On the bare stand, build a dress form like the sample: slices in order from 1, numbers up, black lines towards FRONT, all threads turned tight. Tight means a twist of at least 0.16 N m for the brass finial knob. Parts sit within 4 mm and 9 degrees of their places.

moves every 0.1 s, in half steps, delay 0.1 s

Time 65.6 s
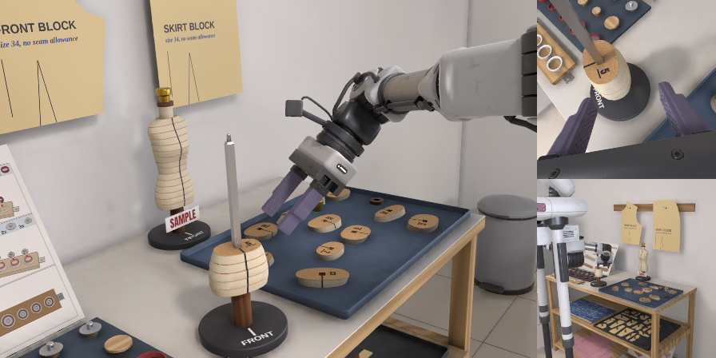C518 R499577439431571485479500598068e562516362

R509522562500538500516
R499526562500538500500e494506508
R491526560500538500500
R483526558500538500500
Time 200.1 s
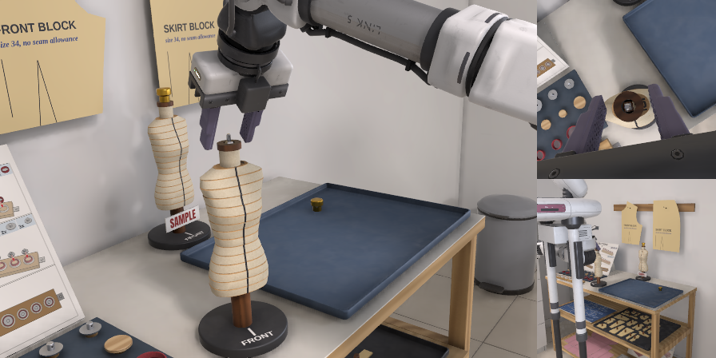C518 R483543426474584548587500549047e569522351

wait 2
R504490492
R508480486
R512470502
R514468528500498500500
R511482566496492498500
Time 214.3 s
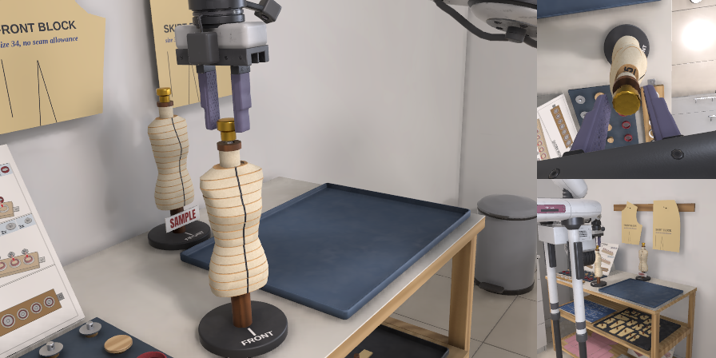C518 R484539424500600500593500463037e556495372

R500500500500386500500
R500498502500386500500e502498500
R500500500500386498500
R500500500500386498500
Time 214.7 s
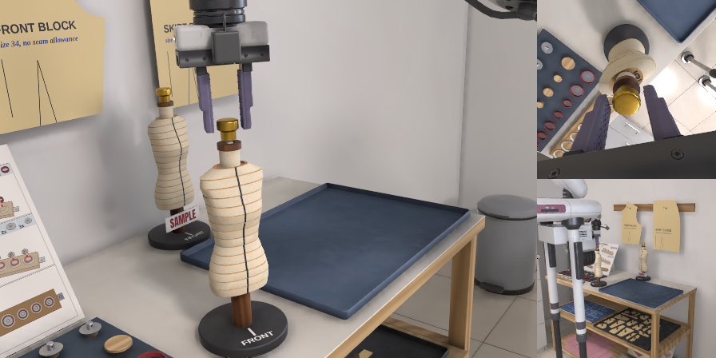C518 R484539424500600500590500544037e557493372

R500500500500386500500e500502498
R500500500500384500500e498510496
R500502500500384500500e500504498
R500500500500386500500e498504498
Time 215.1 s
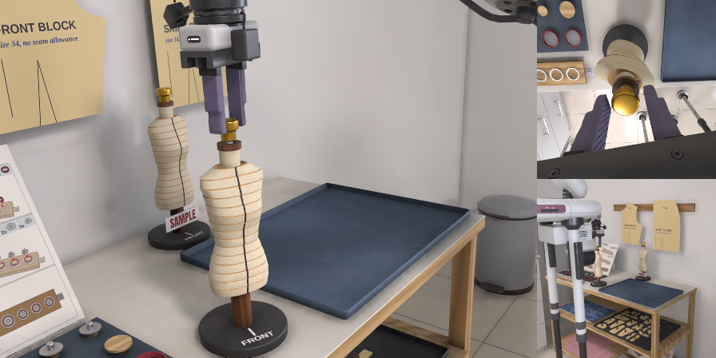C518 R484539424500600500528500596037e557493372

R500498500500386500500
R500500500500384498500e502494502
R500500500500384498500e498504500
R500500500500386498500
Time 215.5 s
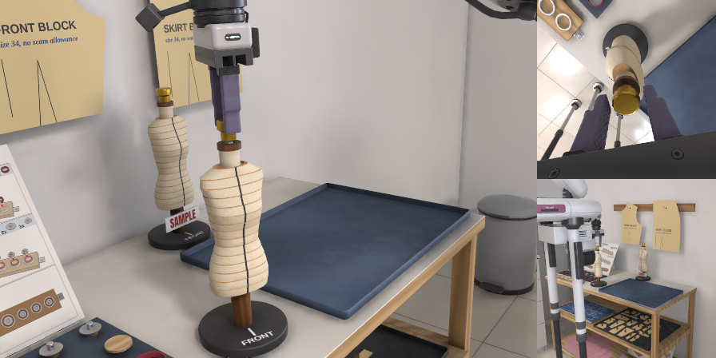C518 R484539424500600500448500586037e557493372

R500500500500386498500e500502500
R500500500500386500500e498506498
R500500500500386500500
R500500500498384498500e500498502
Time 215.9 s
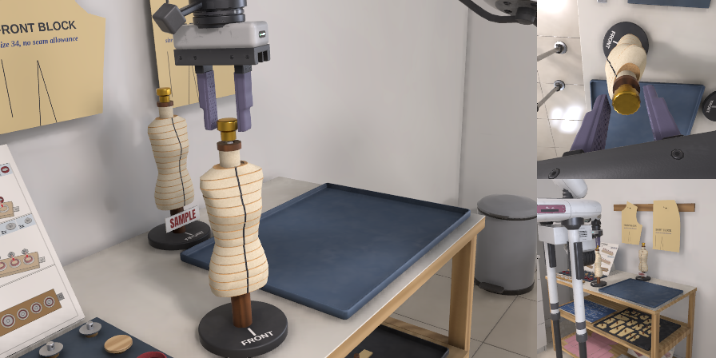C518 R484539424500600501402500520037e557493372

R500500500500384498500e498504502
R500500500500392498500
R500500498500432500500
R500500500500474500500
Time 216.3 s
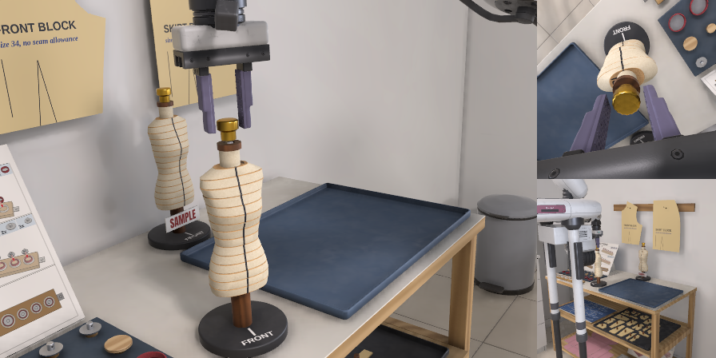C518 R484539424500600500416500445037e557492372

hold
hold
R500500500500500500486
hold
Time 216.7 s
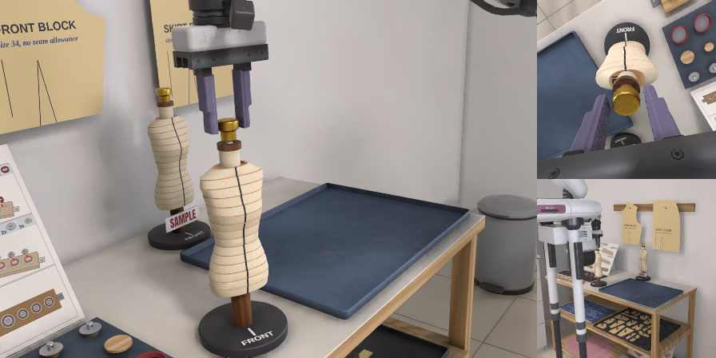C518 R484539424500600500419500441037e557492372

hold
hold
hold
hold
R500500500500508500500
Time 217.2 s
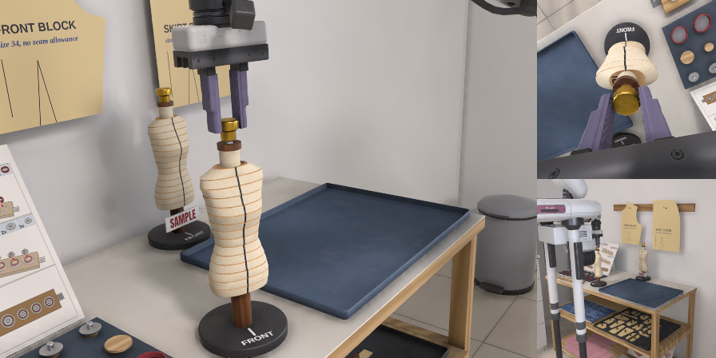C518 R484539424500600500419500441027e557492372

R500500500500546500495
R500500500500588500500
R500500500500610502500
R500500500500614502500
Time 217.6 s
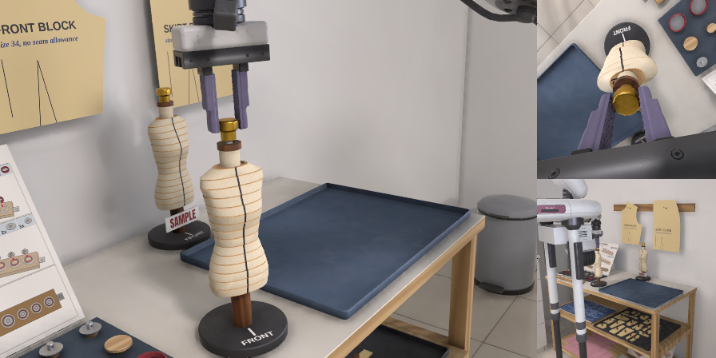C518 R484539424500600500402500479027e556495372

R500500500500616502500
R500500500500616502500
R500500500502616502500
R500500500502614502500
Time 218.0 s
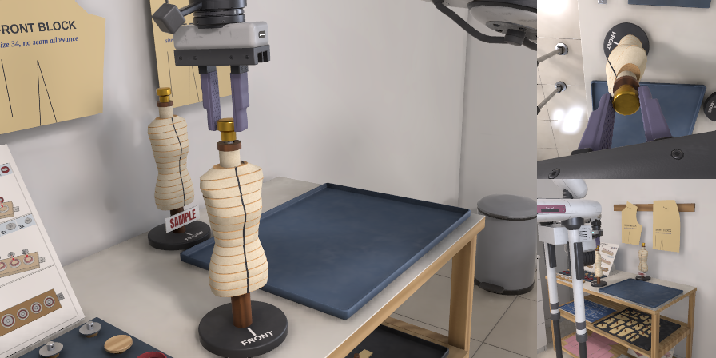C518 R484539424500600500419500559027e555499371

R500500500500614502500
R500500500500616502500e496508500
R500500500500616500500e500498500
R500500500500614500500
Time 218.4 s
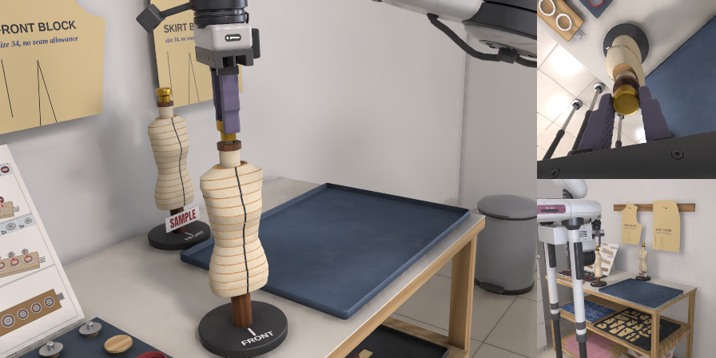C518 R484539424500600500489500599027e554501371

R500500500502614500500
R500500500502616500500e500500500
R500500500500616502500e504490500
R500500500500614502500
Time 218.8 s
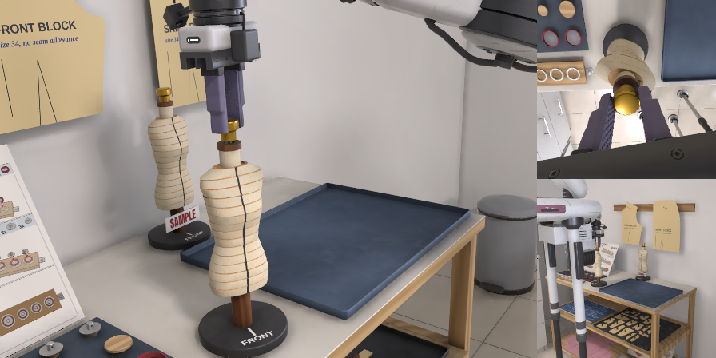C518 R484539424500600500566500575027e554501371

R500500500500614500500
R500500500500614500500e500498500
R500500500500616500500e504488500
R500500500500616500500
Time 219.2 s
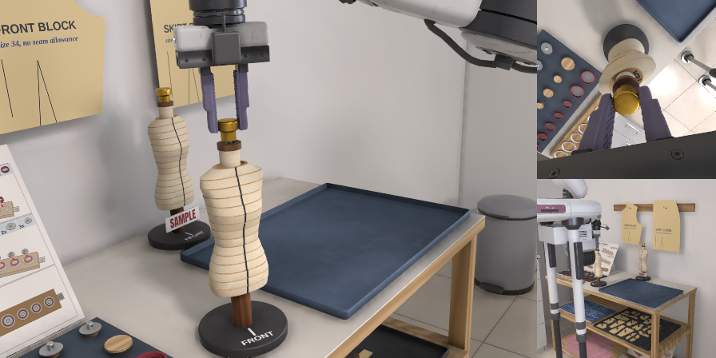C518 R484539424500600500600500503027e554501371

R500500500500614500500
R500500500502614502500e502500498
R500500500502616502500e506490498
R500500500500616502500
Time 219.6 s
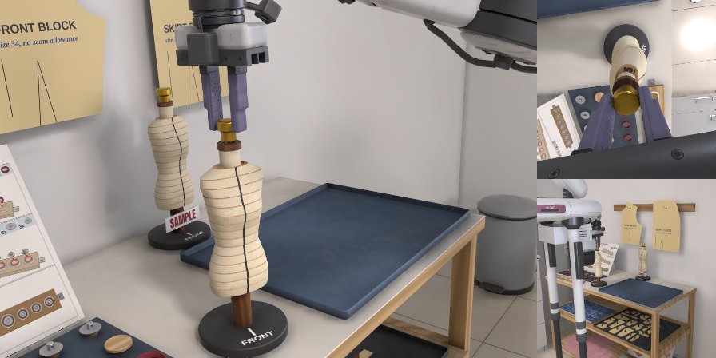C518 R484539424500600500570500428027e554501371

R500500500500614500500
R500500500500614500500
R500500500500616502500
R502502500500608502510
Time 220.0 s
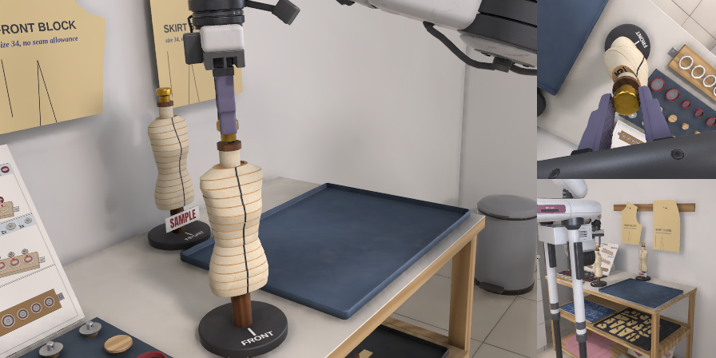C518 R484539424500600500494500400027e553504371

R502502500500568500500
R500500500500526500500
hold
R500500498500500500500
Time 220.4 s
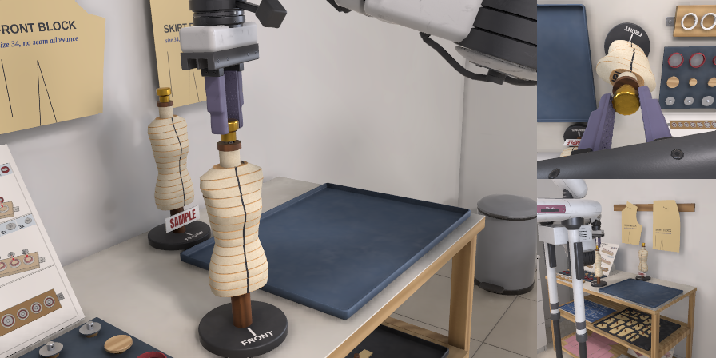C518 R484539424500600500454500411035e553506371

hold
R500502500500492498500e504488500
R500500502500454498500e514462500
R500498502500412500500
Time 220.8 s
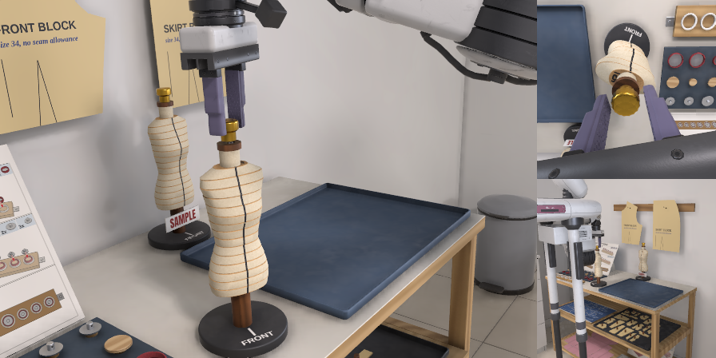C518 R484540424500600500459500409037e554502371

R500498500500390500500
R500502500500386500500
R500500500500384498500
R502498500500384498500
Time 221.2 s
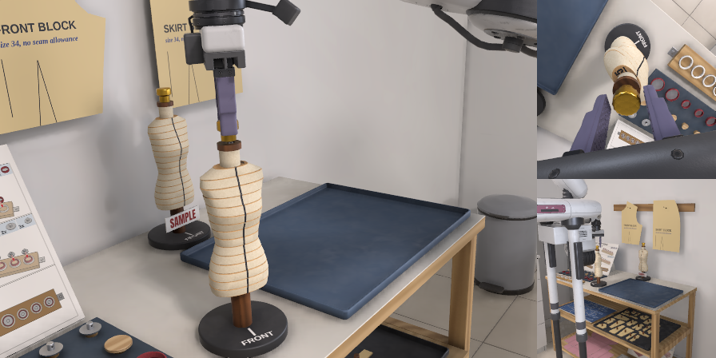C518 R484539424500600500535500406037e555497371

R500500500500386500500e504488502
R500500500500386500500
R500500500500386498500
R500500500500386498500
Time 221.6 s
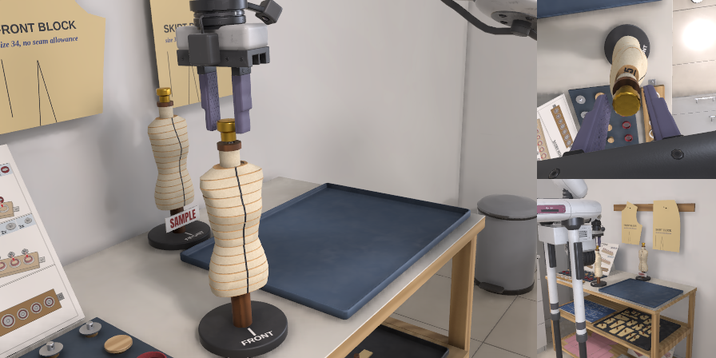C518 R484539424500600500593500463037e557494372

R500500502500386500500e504488502
R500500500500384500500e498504498
R500500500500384500500e496508498
R500500500500386498500
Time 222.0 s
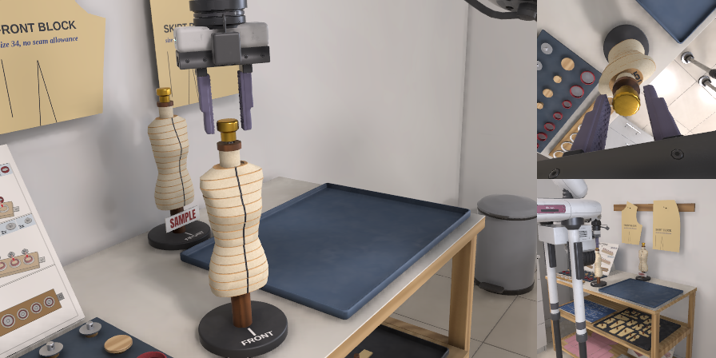C518 R484539424500600500590500544037e557493372

R500500500500386498500e500500500
R500500500500386500500e498504498
R500500500500384500500
R500500500500384500500e500500500
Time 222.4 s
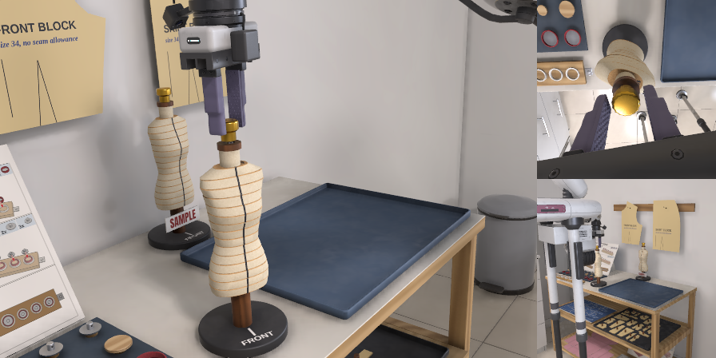C518 R484539424500600500529500596037e557493372

R500500500500386498500e498504500
R500500500500386498500e498502502
R500500500498384498500e498506500
R500500500498384500500
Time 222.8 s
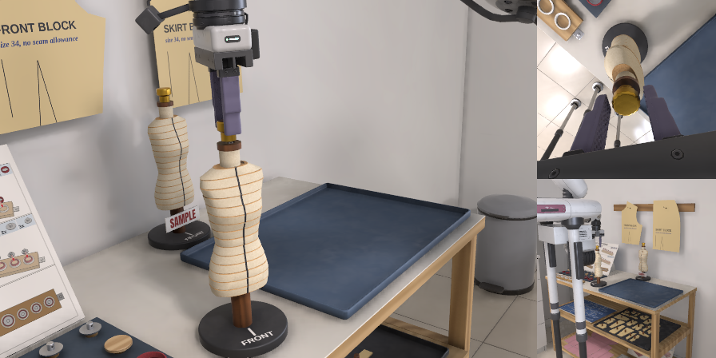C518 R484539424500600500449500586037e557493372

R500500500500386500500e502494500
R500500500500386500500e500504498
R500500500500386498500
R500500500500386498500e498502500
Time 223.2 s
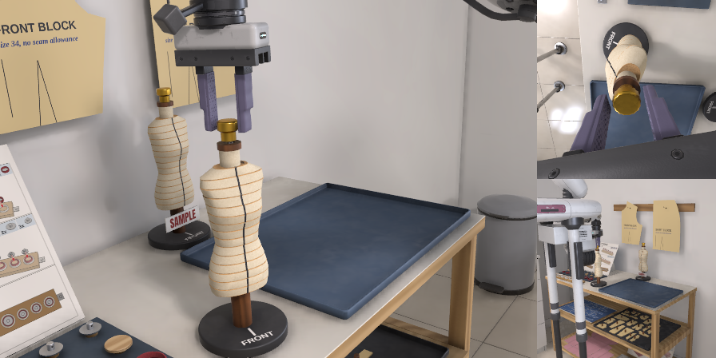C518 R484539424500600500402500520037e557493372

R500500500500384500500e498506498
R500500500500392500500
R500500500500432498500
R500498500500474498500
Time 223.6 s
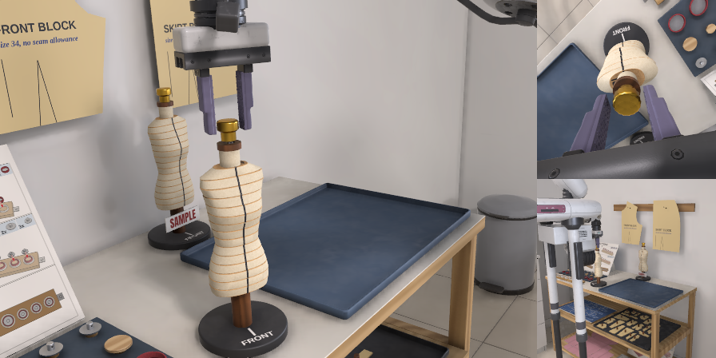C518 R484539424500600500416500445037e557492372

R500500500500496500500
hold
R500500500500500500486
hold
hold
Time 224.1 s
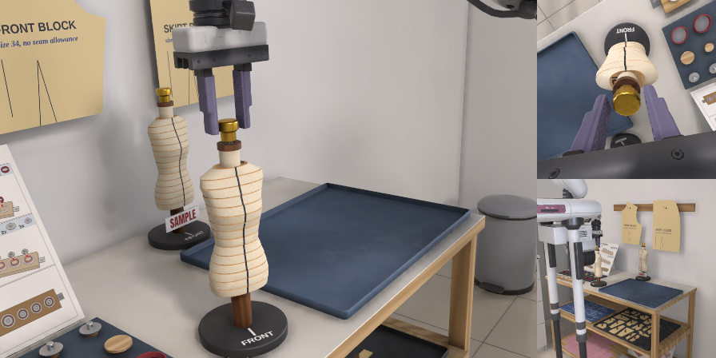C518 R484539424500600500419500441037e557492372

hold
hold
hold
R500500500500508500500
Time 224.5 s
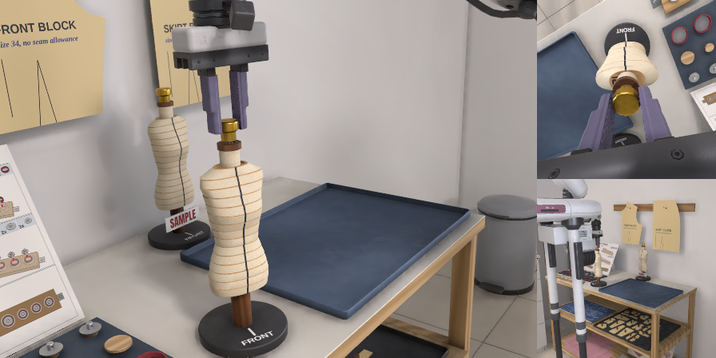C518 R484539424500600500419500441027e557492372

R500500500500546500495
R500500500500588502500
R500500500500610502500
R500500500500614502500
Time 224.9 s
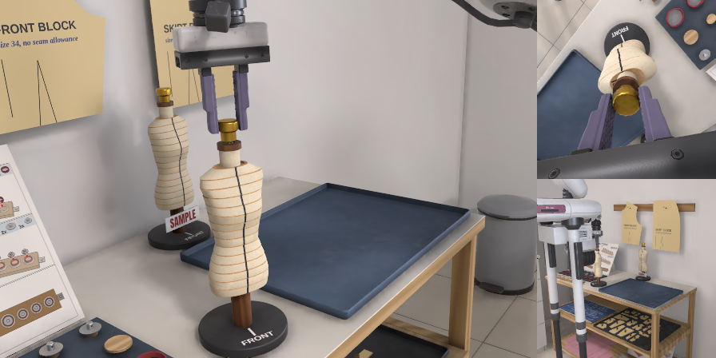C518 R484539424500600500401500490027e556495372

R500500500500616500500
R500500500502616500500
R500500500502614502500
R500500500500614502500
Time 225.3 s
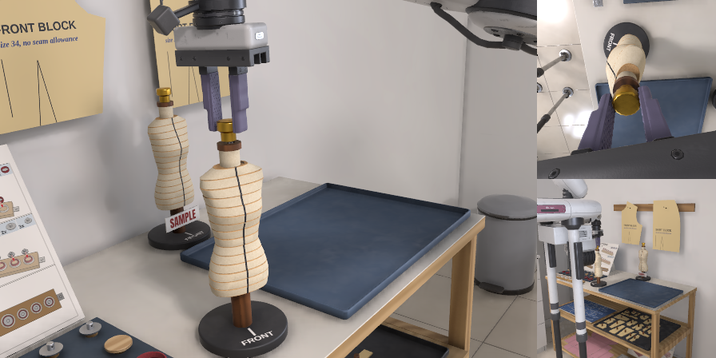C518 R484539424500600500425500566027e555500371

R500500500500616502500
R500500500502616500500e498508498
R500500500502614500500e502498498
R500502500502614502500
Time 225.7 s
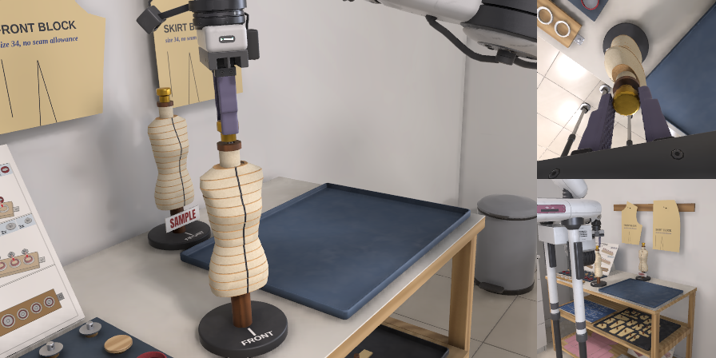C518 R484539424500600500499500600027e554501371

R500502500500614502500
R500502500500616500500e500502500
R500502500500616500500e504490500
R500502500500614500500
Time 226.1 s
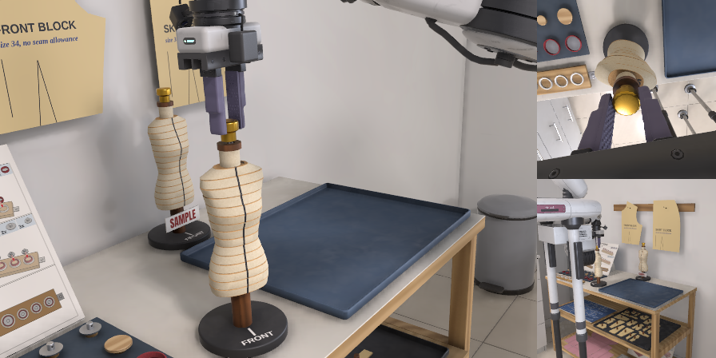C518 R484539424500600500573500568027e554501371

R500502500500614500500
R500502500500616500500e500500500
R500502500502616502500e504492498
R500502500502614502500
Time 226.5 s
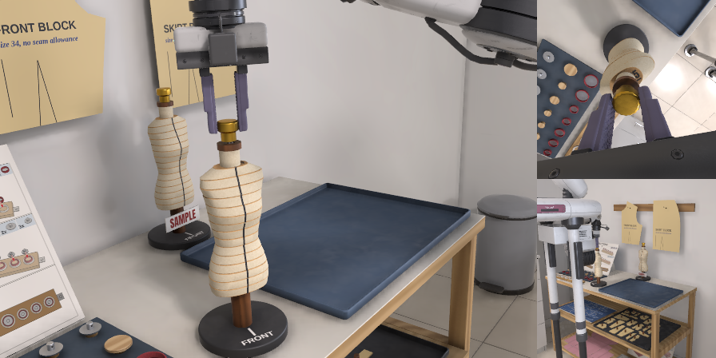C518 R484539424500600500600500492027e554501371

R500502500500614500500
R500500500500616500500e502492502
R500502500500616502500
R500502500500614502500
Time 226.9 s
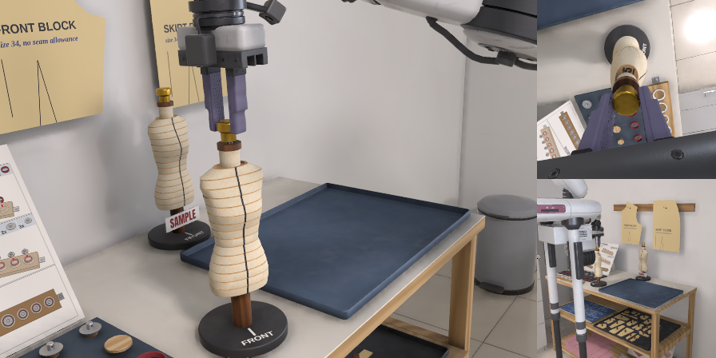C518 R484540424500600500561500421027e554501371

R500502500500614500500
R500502500500616500500e496510500
R500502500500616502500
R500502500500608502510
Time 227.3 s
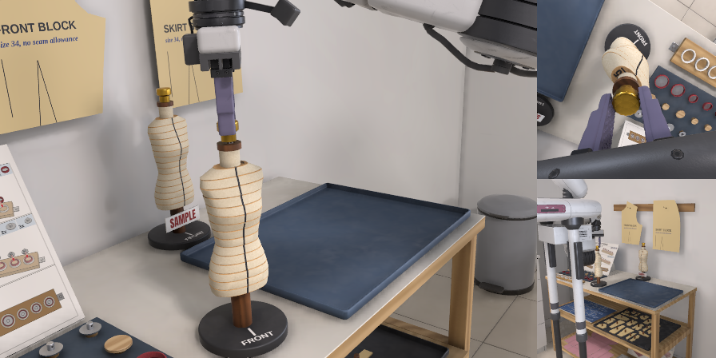C518 R484540424500600500483500401027e553504371

R500502500500568500500
R500502500500526500500
R500502500500504500500
R500498500500492500500
